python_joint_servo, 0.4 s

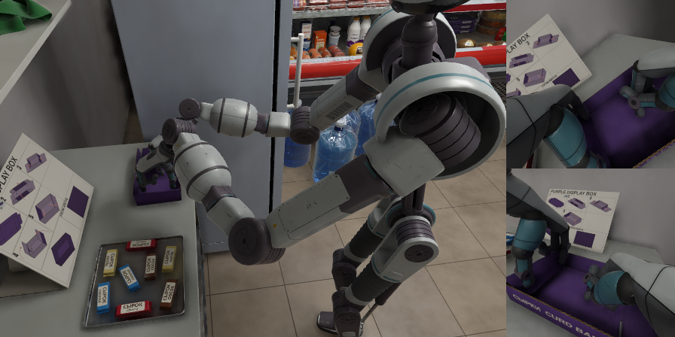R joints 39 17 -11 74 59 -67 -16, 780 -151 16, -9 45 -89, 90 42 12, 0, tips 51 99 105, 31 69 154, 8 43 95. L joints 54 12 -53 84 10 -90 62, 759 -29 50, -5 2 -100, -96 -27 4, 54, tips 21 -7 153, 21 -109 155, 9 -54 93. Torso joints 556. Base. Camera 276 881 948, 12 -75 -65, -99 -15 -1
right.servo_j([0.682, 0.304, -0.197, 1.299, 1.026, -1.164, -0.278])
right.gripper.move(0.000)
right.move_thumb(0.051, 0.099, 0.105)
right.move_index(0.031, 0.069, 0.154)
right.move_middle(0.008, 0.043, 0.095)
left.servo_j([0.950, 0.204, -0.921, 1.467, 0.176, -1.569, 1.082])
left.gripper.move(0.054)
left.move_thumb(0.021, -0.007, 0.153)
left.move_index(0.021, -0.109, 0.155)
left.move_middle(0.009, -0.054, 0.093)
torso.move(0.556)
base.move(0.000, 0.000, 0.000)

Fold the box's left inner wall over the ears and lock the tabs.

right.servo_j([0.693, 0.301, -0.211, 1.274, 1.013, -1.166, -0.287])
right.move_thumb(0.048, 0.100, 0.104)
right.move_index(0.028, 0.082, 0.157)
left.servo_j([0.964, 0.219, -0.985, 1.458, 0.155, -1.497, 0.977])
left.gripper.move(0.053)
left.move_index(0.020, -0.108, 0.155)
torso.move(0.555)
